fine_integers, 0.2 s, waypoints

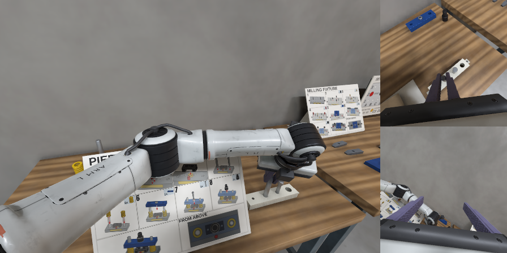R 371 -129 1395, 67 74 -7, 69 -59 42, 128. L 632 -7 984, 46 9 -88, 19 -98 0, 15. Base. Head 28 28. Camera 151 43 1398, 78 41 -47, 47 -88 0
37092,-12948,139542,-17103,-12538,-19341,12800,63225,-738,98388,-29891,-2936,-7519,1539,0,0,0,4870,4903

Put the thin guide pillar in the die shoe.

36989,-12943,139452,-17102,-12540,-19342,12800,63225,-738,98588,-29833,-2999,-7500,26,-59,6,-5,4864,4903
